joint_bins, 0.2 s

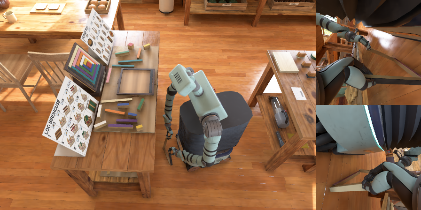R joints 39 30 -79 48 -11 30 -29, 321 -129 184, 43 25 -87, -38 92 7, 0, tips 11 33 104, 18 36 101, 4 52 106. L joints 27 23 -56 67 0 3 -30, 353 53 227, 49 -7 -87, 0 100 -9, 8, tips 12 -29 104, 16 -49 105, 5 -50 105. Torso joints 20. Base. Camera 654 821 2048, -15 -58 -80, -97 25 -1

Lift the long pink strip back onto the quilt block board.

128 128 128 128 128 128 128 0 128 128 128 128 128 128 128 128 128 128 126 129 136 131 108 131 0 128 128 128 128 128 128 128 128 128 128 128 128 128
